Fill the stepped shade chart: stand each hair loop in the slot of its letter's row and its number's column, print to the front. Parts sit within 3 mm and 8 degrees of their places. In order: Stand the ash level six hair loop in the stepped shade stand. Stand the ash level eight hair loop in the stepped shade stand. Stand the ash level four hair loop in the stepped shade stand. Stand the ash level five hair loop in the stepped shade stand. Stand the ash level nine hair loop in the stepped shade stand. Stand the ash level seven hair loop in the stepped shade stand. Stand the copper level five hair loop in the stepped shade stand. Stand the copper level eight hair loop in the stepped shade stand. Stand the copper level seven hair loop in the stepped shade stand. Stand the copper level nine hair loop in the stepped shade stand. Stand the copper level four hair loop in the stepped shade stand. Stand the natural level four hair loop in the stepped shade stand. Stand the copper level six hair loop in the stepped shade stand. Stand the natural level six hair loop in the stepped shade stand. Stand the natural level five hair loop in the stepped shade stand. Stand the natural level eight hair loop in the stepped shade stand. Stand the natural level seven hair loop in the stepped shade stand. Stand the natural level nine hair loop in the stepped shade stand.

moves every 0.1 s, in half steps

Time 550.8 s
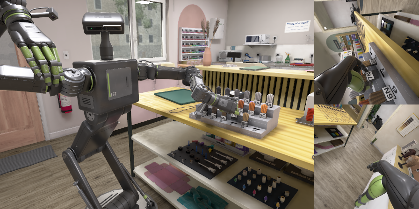C516 R432517371500600500580500441096t515488623i521606624m504606625r487607622l472604602e355517397 L600584484562553558431501573015t515473624i515432625m507456563r490458556l478458551e555543549

hold
L499498502498500500500
L499496502
hold
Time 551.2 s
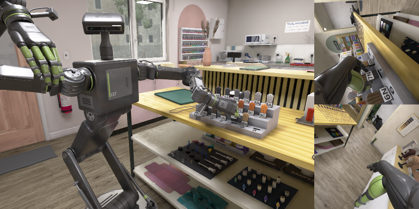C516 R432517371500600500580500441096t515488623i521606624m504606625r487607622l472604602e355517397 L600586484563553557432501574015t515473624i515432625m507456563r490458556l478458551e555543549

L501502504
L499508504502498500500
L497510505
L499510502501498498500
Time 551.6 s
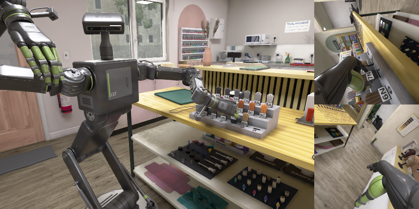C516 R432517371500600500580500441096t515488623i521606624m504606625r487607622l472604602e355517397 L600588484562553558432500573015t515473624i515432625m507456563r490458556l478458551e555544549

L500510502
L500510502
L499510502
L499510502
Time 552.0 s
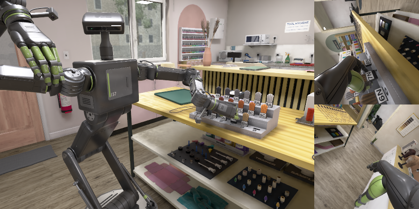C516 R432517371500600500580500441096t515488623i521606624m504606625r487607622l472604602e355517397 L600590485562552559431501573015t515473624i515432625m507456563r490458556l478458551e555545548

L500508502
L500508502
L499506502
hold
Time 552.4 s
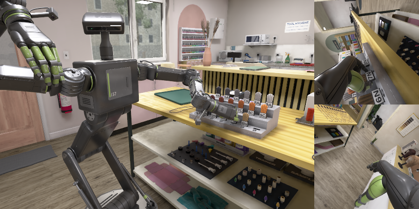C516 R432517371500600500580500441096t515488623i521606624m504606625r487607622l472604602e355517397 L600592485562552559431501573015t515473624i515432625m507456563r490458556l478458551e555546548

hold
hold
L500498502
Lt500494499i501506499
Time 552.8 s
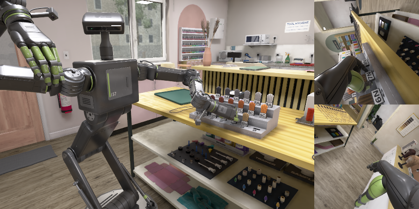C516 R432517371500600500580500441096t515488623i521606624m504606625r487607622l472604602e355517397 L600593485562552559431501573015t515473624i515432625m507456563r490458556l478458551e555546548

Lt500499500i500501500
Lt500502500i500498500
Lt500504500i500496500
hold
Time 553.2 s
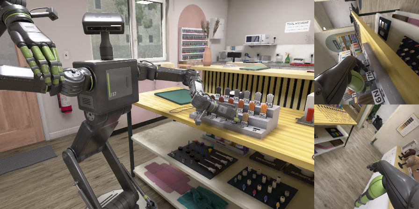C516 R432517371500600500580500441096t515488623i521606624m504606625r487607622l472604602e355517397 L600592485562552559431501573019t515476624i515429625m507456563r490458556l478458551e555546548

Lt500503500m500500501
Lt500502500m500501505r500501502l500500503
Lt500502500m500502507r500502506l501502505
L494494500m500501507r500501505l501504504
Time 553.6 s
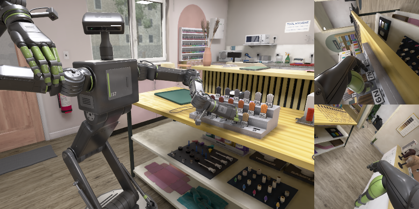C516 R432517371500600500580500441096t515488623i521606624m504606625r487607622l472604602e355517397 L600592485562552559431501573022t515479624i515427625m507457568r490460560l478459555e555546548

L482482494499502502500m499500506l501502504
L469466500496504507500m499499504r500500502l500500502
L460448523493508512500r500500502l500500503
L457436548490510517500m500500502r500500502
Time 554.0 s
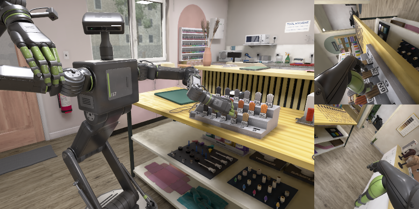C516 R432518371500600500580500441096t515488623i521606624m504606625r487607622l472604602e355517397 L594586485562557555434499575023t515479624i515427625m506457573r490460563l478460558e555543552

L458434571487512520500r500500502e477458601
L462438586487512522500t500504500i499497500m500500501r500500502e462458617
L464442594489512521500r500500502e446466626
L464446594489510521500t500503500i500497500
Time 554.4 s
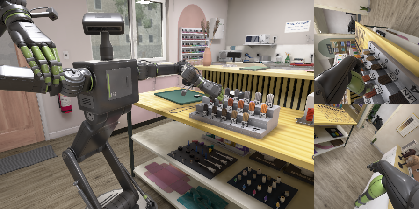C516 R432517371500600500580500441096t515488623i521606624m504606625r487607622l472604602e355517397 L584571504556572542442497582027t515482624i515425625m506457574r490460565l478461559e546535577

L466446593489508521500
L471452596489508519500
L477462601490506519500
L484472605492506517500
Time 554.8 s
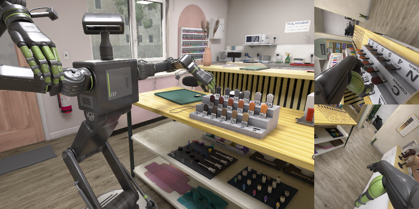C516 R432517371500600500581500441096t515488623i521606624m504606625r487607622l472604602e355517397 L577562525547582533448496585028t515483624i515424625m506457574r490460566l478461559e526533600

L493482607492504517500
L499492610492502517500e396516554
L505502608493502514500e407518540
L509508607495502512500e419514529
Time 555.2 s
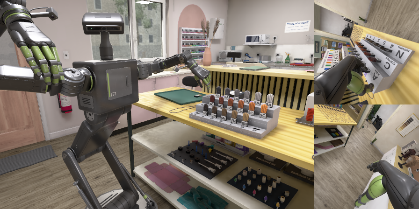C516 R431517372500600500580500441096t515488623i521606624m504606625r487607622l472604602e355517397 L576562550539588527450495587028t515483624i515424625m506457574r490460566l478461559e503535613

L513514606495500512500e433514519
L515518606494500510500
L518522603496498507500
L520524602498496507500
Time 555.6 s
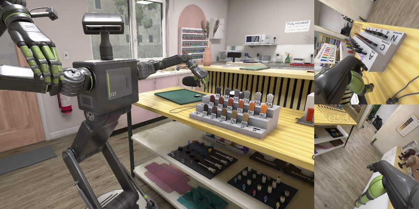C516 R431517372500600500580500441096t515488623i521606624m504606625r487607622l472604602e355517397 L579565570533591524450496586028t515483624i515424625m506457574r490460566l478461559e490538616

L520526602500496506500
L522528602499494504500e490510501
L522530600499494504500e494518500
L522530600499492502500
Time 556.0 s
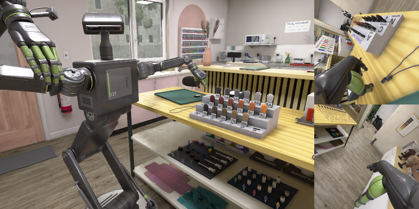C516 R432517372500600500580500441096t515488623i521606624m504606625r487607622l472604602e355517397 L583573596528593523446496584028t515483624i515424625m506457574r490460566l478461559e487540616

L522530600500492500500
L520530600502490500500
L519530598501490498500
L519528598501488498500
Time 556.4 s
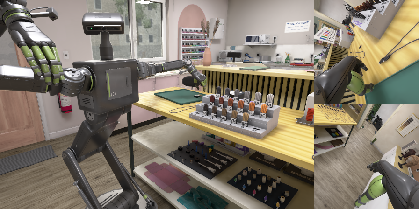C516 R432517372500600500581500441096t515488623i521606624m504606625r487607622l472604602e355517397 L586580619527593525440496580028t515483624i515424625m506457574r490460566l478461559e489542616

L518528601501488496500
L513530600501488496500
L510530601503486495500
L503530598502486493500
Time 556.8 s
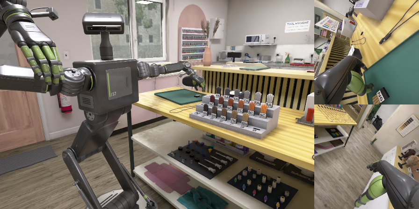C516 R432517372500600500581500441096t515488623i521606624m504606625r487607622l472604602e355517397 L589587642528592528432498574028t515483624i515424625m506457574r490460566l478461559e495543614

L497528592502488493500
L493528576503490495500
L493530551501492498500
L495526528501496498500
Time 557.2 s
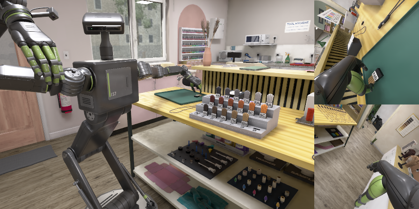C516 R432517372500600500581500441096t515488623i521606624m504606625r487607622l472604602e355517397 L587594656529591530428500569028t515483624i515424625m506457574r490460566l478461559e503545612

L499512511
hold
hold
L502504491502498501500
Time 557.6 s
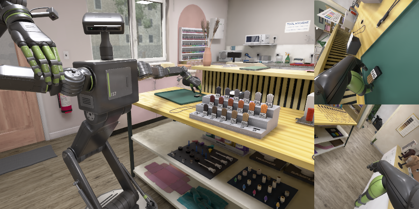C516 R432517372500600500581500441096t515488623i521606624m504606625r487607622l472604602e355517397 L587595657529591530428500569028t515483624i515424625m506457574r490460566l478461559e504546611

L505512486
L504518491500498500500
L501522496
L501516498
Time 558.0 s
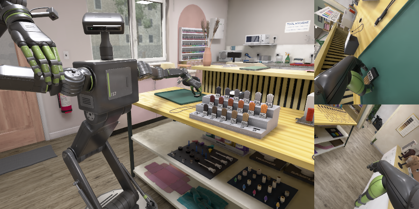C516 R432517372500600500581500441096t515488623i521606624m504606625r487607622l472604602e355517397 L587600656528591531427500568028t515483624i515424625m506457574r490460566l478461559e503548611

L501508498t501493500i500506500
L501504496t501498500i500502500
Lt500493499i500506499m500500499r500500499
L500498498t500496500i500505500m500499500r500500501
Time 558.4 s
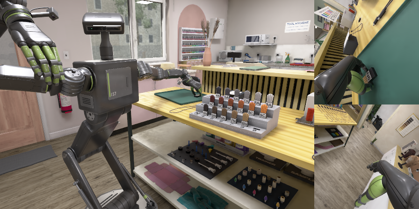C516 R432517372500600500580500441096t515488623i521606624m504606625r487607622l472604602e355517397 L587601656528591531427500568020t515477624i515428625m506457574r490460566l478461559e503549611

Li500504500
L501498498t500498501i500503501m500500501r500500501
Lt500497500i500504500
Lt500496500i500505500
Lt500497499i500504499m500500499r500500499
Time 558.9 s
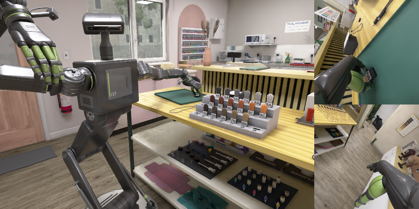C516 R432517372500600500580500441096t515488623i521606624m504606625r487607622l472604602e355517397 L587601656529591531427500568016t515475625i515432626m506457575r490460567l478461559e503549611

L500496498500498500500t501492498i501507498m500500497r500500497l501500498
L500484498500494500500t501489497i501511497
L501470498500488500500m500500497r500500497l501499497
L503470495500476502500t501488497i501511497m500500497r500500497
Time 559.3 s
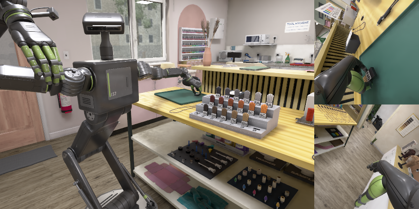C516 R432517372500600500581500441096t515488623i521606624m504606625r487607622l472604602e355517397 L588598656527591532424500565014t515474624i515432625m506457572r490460564l479461557e501548612

L503476495499466502500m500500497r500500497l501500498
L503478497498464500500m500500497r500500497l500500498
L503478497498462500500
L505480497500462500500t500489498m500500497r500500497l500500498
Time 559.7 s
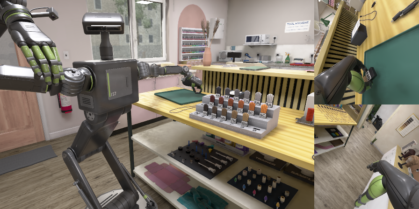C516 R432517372500600500580500441096t515488623i521606624m504606625r487607622l472604602e355517397 L588592656515591538408500539014t515473624i515432625m506456568r490460560l479460554e494543615

L505480497500462500500
L505480497500462500500m500500497r500499497l500499498
L505482495500462502500
L502486491500460502500m500499498
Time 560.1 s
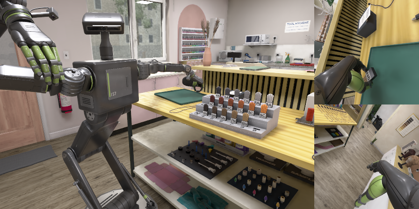C516 R432517372500600500580500441096t515488623i521606624m504606625r487607622l472604602e355517397 L588589656503591541401499511014t515474624i515433625m506456565r491459557l479459552e493536615

L499488488500460500500m500499498r499499499l500499499
L497496488500462500500e502488500
L498506490500462500500e510494498
L499512496500460500500r500498499
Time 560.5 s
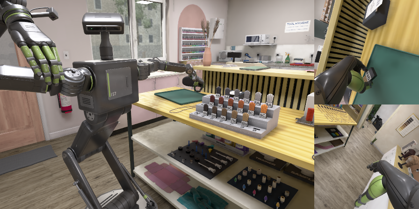C516 R432517372500600500580500441096t515488623i521606624m504606625r487607622l472604602e355517397 L587589654492591540402499482015t515474624i515433625m506455563r490458557l478459551e494532615

L502514500500460500500
L504512501500462500500
L505512503502462500500
L503512503502462500500
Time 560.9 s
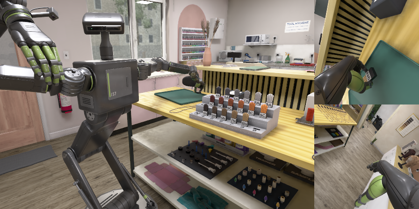C516 R432517372500600500580500441096t515488623i521606624m504606625r487607622l472604602e355517397 L588593655481591536411500454015t515474624i515433625m506455563r490457556l478458551e501531613

L502512501502462500500
L504512501502462500500
L504512501502464500500
L502518500500472500500
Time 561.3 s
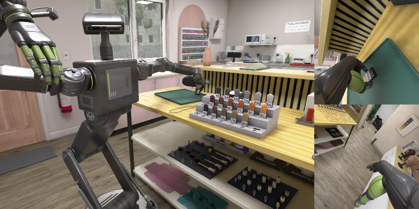C516 R432517372500600500581500441096t515488623i521606624m504606625r487607622l472604602e355517397 L588596655472591530427501432015t515474624i515433625m506455563r490457556l478458551e509532610

L501524498500482500500
L501516498
hold
L500496498500500500500
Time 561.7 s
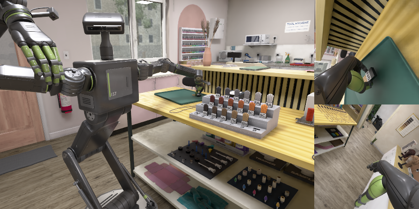C516 R432517372500600500581500441096t515488623i521606624m504606625r487607622l472604602e355517397 L588599655470591529431501428015t515474624i515433625m506455563r490457556l478458551e513533608

hold
L501498498
L501502498
L501504498
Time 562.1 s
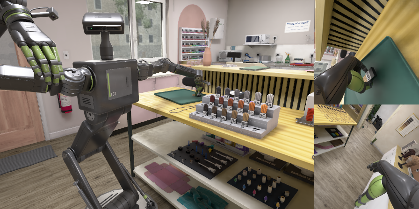C516 R432517372500600500580500441096t515488623i521606624m504606625r487607622l472604602e355517397 L588599655470591529431500428015t515474624i515433625m506455563r490457556l478458551e513533608

L500506498
L500506498
L501506498
L500498498
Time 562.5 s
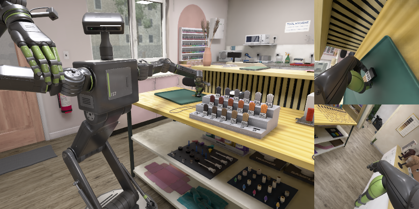C516 R431517372500600500580500441096t515488623i521606624m504606625r487607622l472604602e355517397 L588601655471591529431501428015t514474624i515433625m506455563r490457556l478458551e514533608

L500496498
hold
L501498498
hold
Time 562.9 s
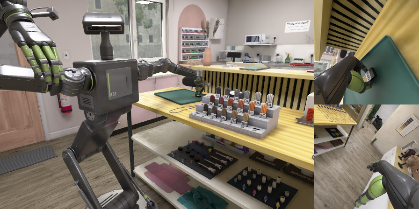C516 R432517372500600500580500441096t515488623i521606624m504606625r487607622l472604602e355517397 L588601655470591529431500428015t514474624i515433625m506455563r490457556l478458551e513533608

hold
Lt502489497i501509498
Lt501495499i501504499
Lt500501500i500499500
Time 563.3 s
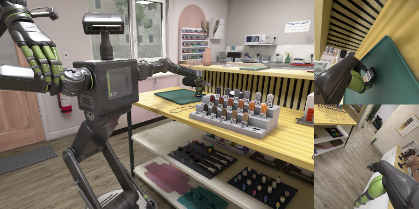C516 R432517372500600500580500441096t515488623i521606624m504606625r487607622l472604602e355517397 L588601655470591529431500428015t515474624i515432625m506455563r490457556l478458551e513533608

Lt499503500i500498500
Lt500505500i500496500
Lt500509500i500492500m500501504r500501502l500501502
Lt500507500i500494500m500500506r500502506l500501503
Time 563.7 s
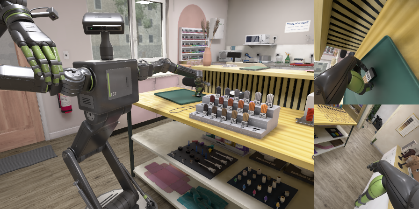C516 R432517372500600500580500441096t515488623i521606624m504606625r487607622l472604602e355517397 L588601655470591529431500428025t514480624i515425625m506456565r490457557l478459552e513533608

Lt500504500m500500507r500501504l501503504
Lm500500506r500502506l501501505
L501490498t501500500m500501505r500501505
L500482498l500500503
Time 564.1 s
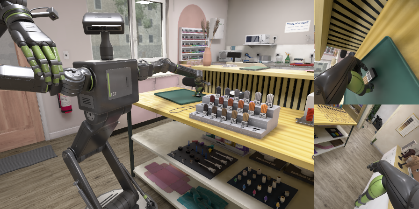C516 R432517372500600500580500441096t515488623i521606624m504606625r487607622l472604602e355517397 L588599655471591529431500428028t515483624i515424625m506457573r490460564l479461557e513533608

L498482499492500492500m500500502
L498488499481500482500r500500501l500500502
L494492501475498475500r500500501
L495492503475500474500
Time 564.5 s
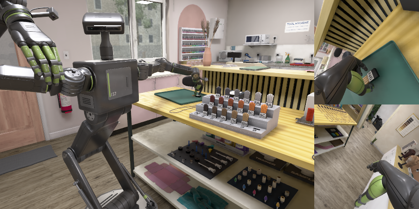C516 R432517372500600500581500441096t515488623i521606624m504606625r487607622l472604602e355517397 L587598655484598515431500427028t515483624i515424625m506456574r490460566l478461559e507532611

L495494503475500474500
L496494501475500474500
L496494501474500472500
L496496501474500472500
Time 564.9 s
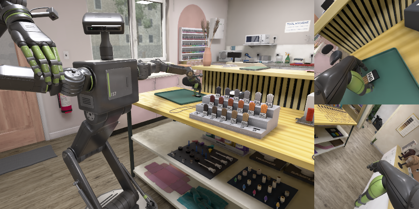C516 R432517372500600500580500441096t515488623i521606624m504606625r487607622l472604602e355517397 L587597655505600496431500427028t515483624i515424625m506456574r490460566l478461560e498534614

L494496501475500474500
L494496501475500474500
L496496501473500474500
L496496501473500474500
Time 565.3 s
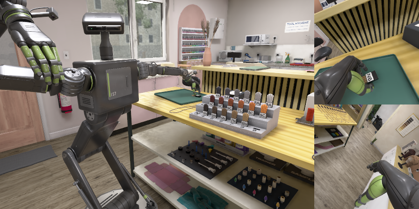C516 R432517372500600500580500441096t515488623i521606624m504606625r487607622l472604602e355517397 L587596655525594476431500427028t515483624i515424625m506456574r490460566l478461560e491541615

L496496501475500474500
L496498501475500474500
L498498500483500482500
hold
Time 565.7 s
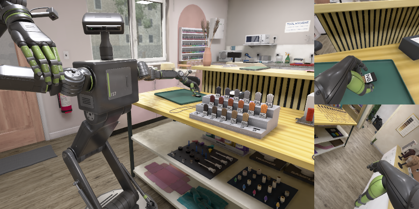C516 R432517372500600500581500441096t515488623i521606624m504606625r487607622l472604602e355517397 L586596656539584463431500427028t515483624i515424625m506456574r490460566l478461560e487550615

L501496498498500499500
hold
hold
L499500502502502501500
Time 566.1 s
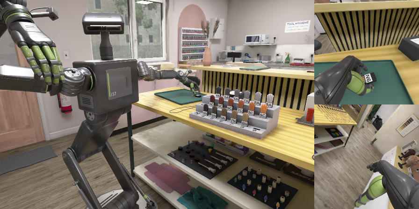C516 R432517372500600500581500441096t515488623i521606624m504606625r487607622l472604602e355517397 L586596656539584462431500428028t515483624i515424625m506456574r490460566l478461560e488550615

L498504507502504501500
L499512504
L502518500
L501516498
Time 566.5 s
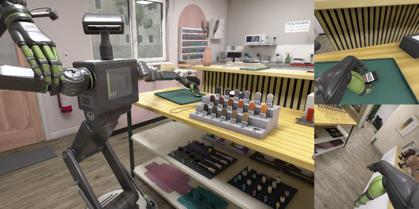C516 R432517372500600500581500441096t515488623i521606624m504606625r487607622l472604602e355517397 L586599657538584462430500429028t515483624i515424625m506456574r490460566l478461560e489552614

L501508498t500494500i500506500
L500504498t500498500i500501500
L500502498t500494499i500506499m500500499r500500499l501500499
Lt500496500i500505500m500500501r500501500l501500500
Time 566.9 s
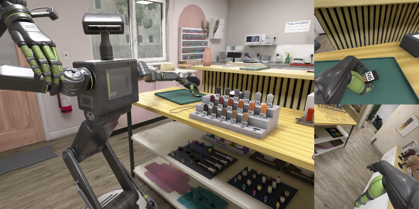C516 R432517372500600500581500441096t515488623i521606624m504606625r487607622l472604602e355517397 L586600657538584462430500429023t515479624i515427625m506456574r490460566l479461560e490553614

Li500504500
Lt500497501i500503501m500500501r500500501
Lt500496500i500504500
Lt500495500i500505500
Lt500496499i500504499r500500499
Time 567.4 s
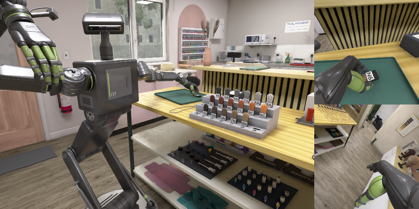C516 R432517372500600500580500441096t515488623i521606624m504606625r487607622l472604602e355517397 L586601657538584462430500429016t515475625i515432626m506457574r490460566l479461560e490553614

L501496496t500492498i501507498m500500497r500500497l500500498
L502480491502502500500t501489497i502511497
L502462483504506501500m500500497r500500497l500500497
L503448462509512502500t501488497i501512497m500500497r500500497
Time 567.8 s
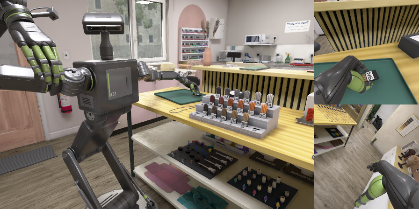C516 R432517372500600500580500441096t515488623i521606624m504606625r487607622l472604602e355517397 L586598656538585462429500429014t515474624i516432625m506457572r490460564l479461558e488551614

L507440438513520503500m500500497r500500497l501500498
L510440419516524504500m500500497r500500497l501499498
L509444407516526504500e477472506
L509446400517528502500m500500497r500500497l500500498e483478504
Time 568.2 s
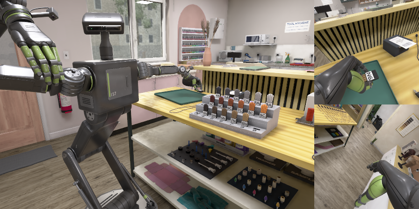C516 R432517372500600500580500441096t515488623i521606624m504606625r487607622l472604602e355517397 L588584639529590467418506443014t515473624i515432625m507456568r490460560l479460555e482543616

L509446400516528500500
L508448403516526500500m500500497r500499497l500500498
L508450403517526502500
L509450400516526500500m500499498l500499498
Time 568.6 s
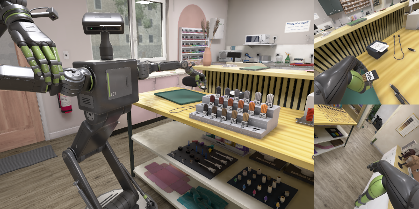C516 R432517372500600500580500441096t515488623i521606624m504606625r487607622l472604602e355517397 L589575621523594473409511460014t515473624i515432625m507456565r491460558l479460553e481537617

L509450399516526500500
L509450400516526500500m500499498r499499499l500499499e522488498
L509452400518526497500
L509452400517526496500
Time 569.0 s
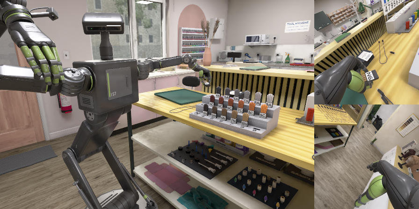C516 R432517372500600500580500441096t515488623i521606624m504606625r487607622l472604602e355517397 L591564599519596482403516480015t515473624i515432625m507455563r490459556l478459551e486534617

L509452399518526497500r500498499
L509454399518524497500
L509458399517524496500
L510464396517524494500
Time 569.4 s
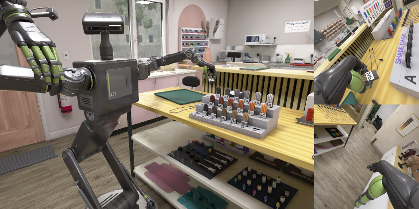C516 R432517372500600500580500441096t515488623i521606624m504606625r487607622l472604602e355517397 L593554578519598492402519501015t515473624i515432625m507455562r490457556l478459551e496530615

L512466396519522493500e571502478
L514472395519522493500
L516476393519522493500
L517484390519520493500
